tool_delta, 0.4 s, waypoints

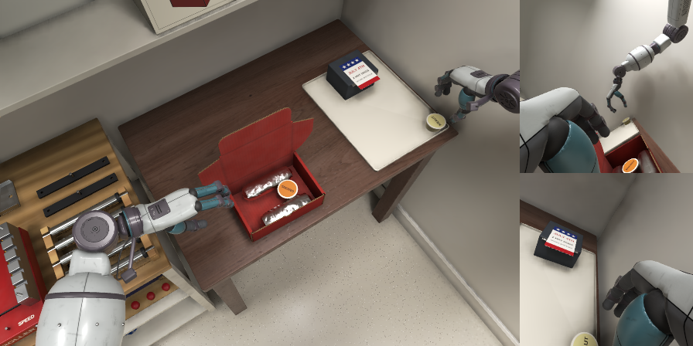R 489 874 660, -2 100 7, -19 -8 98, 69, tips 21 13 153, 30 103 154, 6 103 154. L -148 808 319, 53 81 27, -71 59 -39, 70, tips 21 -13 153, 30 -103 155, 6 -103 154. Base. Camera 1754, -4 89 46, 100 5 0

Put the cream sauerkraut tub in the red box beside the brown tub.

R500501596505499500501t500500500i500500500m500500500 L501500499500500500501t500500500i500500500m500500500 B500500500
